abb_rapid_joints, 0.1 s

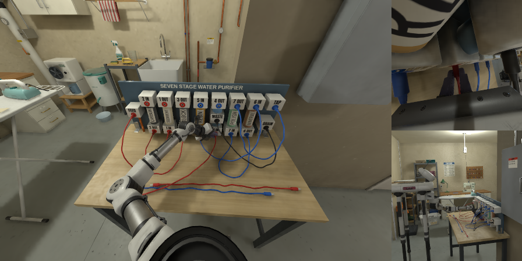R joints -57 66 82 98 -90 -50 -43, 849 -85 55, 43 -69 -58, 0 -64 76, 13. Torso joints 574. Base. Camera 255 4 595, 76 3 -65, 5 -100 0
MoveAbsJ [-57.0,66.0,81.9,98.0,-89.5,-50.4,-42.6], vmax, fine, tool0;
g_MoveTo 13.3;
Set_torso [574.5];
Set_base [0.0,0.0,0.0];

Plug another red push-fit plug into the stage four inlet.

MoveAbsJ [-57.2,65.9,81.8,98.1,-89.8,-50.4,-42.6], vmax, fine, tool0;
g_MoveTo 28.3;
Set_base [-0.2,0.0,0.0];
